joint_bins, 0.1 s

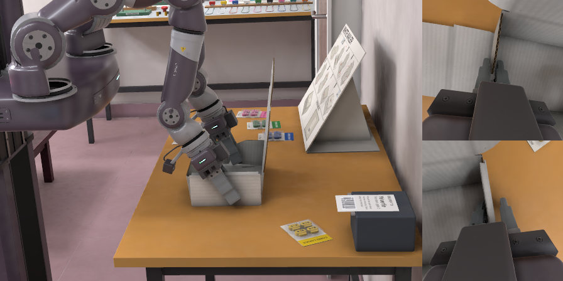R joints -20 58 20 117 22 -47 -3, 431 -120 28, 55 -10 -83, 0 -99 12, 29. L joints -16 32 56 91 17 -25 0, 424 110 30, 42 0 -91, 0 -100 0, 13. Torso joints 776. Base. Camera 550 -1542 652, -11 94 -33, 99 9 -5

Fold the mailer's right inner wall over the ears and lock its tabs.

128 128 128 128 128 128 128 77 128 128 128 128 128 128 128 35 128 128 128 128
